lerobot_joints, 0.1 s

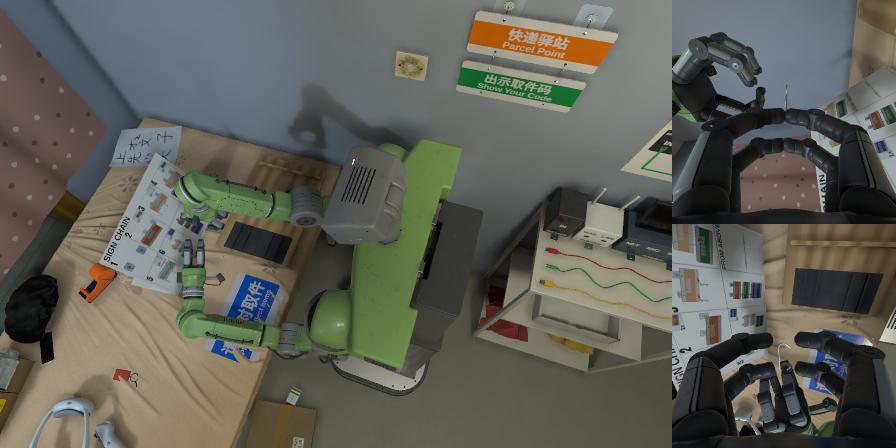R joints -24 29 81 18 108 152 -51, 596 -4 299, 26 -3 -97, -96 -13 -25, 20, tips 18 -18 130, 18 18 130, -18 19 130, -18 -18 130. L joints 11 9 24 78 122 -91 -61, 615 56 271, 37 -91 16, 34 -2 -94, 0, tips 18 7 130, 18 -6 130, -18 -6 130, -18 6 130. Torso joints 604. Base. Camera -41 355 1416, 20 -38 -90, -94 -33 -7
{"right_j1.pos": -24.1, "right_j2.pos": 29.3, "right_j3.pos": 80.6, "right_j4.pos": 18.0, "right_j5.pos": 107.6, "right_j6.pos": 152.5, "right_j7.pos": -51.3, "right_grip.pos": 16, "right_thumb_x.pos": 18.4, "right_thumb_y.pos": -17.9, "right_thumb_z.pos": 130.2, "right_index_x.pos": 18.4, "right_index_y.pos": 18.4, "right_index_z.pos": 130.4, "right_middle_x.pos": -18.4, "right_middle_y.pos": 19.0, "right_middle_z.pos": 130.4, "right_ring_x.pos": -18.4, "right_ring_y.pos": -18.2, "right_ring_z.pos": 130.4, "left_j1.pos": 11.3, "left_j2.pos": 9.4, "left_j3.pos": 24.3, "left_j4.pos": 78.0, "left_j5.pos": 121.7, "left_j6.pos": -91.2, "left_j7.pos": -60.9, "left_grip.pos": 0, "left_thumb_x.pos": 18.4, "left_thumb_y.pos": 7.3, "left_thumb_z.pos": 130.1, "left_index_x.pos": 18.4, "left_index_y.pos": -5.7, "left_index_z.pos": 130.3, "left_middle_x.pos": -18.4, "left_middle_y.pos": -5.8, "left_middle_z.pos": 129.8, "left_ring_x.pos": -18.4, "left_ring_y.pos": 5.8, "left_ring_z.pos": 130.2, "t1.pos": 603.5, "forward.pos": 0.0, "left.pos": 0.0, "turn_left.pos": 0.0}

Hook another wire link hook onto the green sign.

{"right_j1.pos": -24.2, "right_j2.pos": 24.8, "right_j3.pos": 88.8, "right_j4.pos": 18.7, "right_j5.pos": 104.1, "right_j6.pos": 153.6, "right_j7.pos": -51.8, "right_grip.pos": 12, "right_thumb_x.pos": 18.4, "right_thumb_y.pos": -16.4, "right_thumb_z.pos": 129.9, "right_index_x.pos": 18.4, "right_index_y.pos": 13.4, "right_index_z.pos": 130.4, "right_middle_x.pos": -18.4, "right_middle_y.pos": 14.0, "right_middle_z.pos": 130.4, "right_ring_x.pos": -18.4, "right_ring_y.pos": -13.2, "right_ring_z.pos": 130.3, "left_j1.pos": 11.2, "left_j2.pos": 9.3, "left_j3.pos": 24.4, "left_j4.pos": 78.1, "left_j5.pos": 121.6, "left_j6.pos": -91.2, "left_j7.pos": -60.8, "left_grip.pos": 0, "left_thumb_x.pos": 18.4, "left_thumb_y.pos": 2.7, "left_thumb_z.pos": 127.2, "left_index_x.pos": 18.4, "left_index_y.pos": 1.3, "left_index_z.pos": 126.2, "left_middle_x.pos": -18.4, "left_middle_y.pos": 1.0, "left_middle_z.pos": 125.8, "left_ring_x.pos": -18.4, "left_ring_y.pos": -1.3, "left_ring_z.pos": 126.1, "t1.pos": 603.3, "forward.pos": 0.1, "left.pos": 0.0, "turn_left.pos": 0.0}
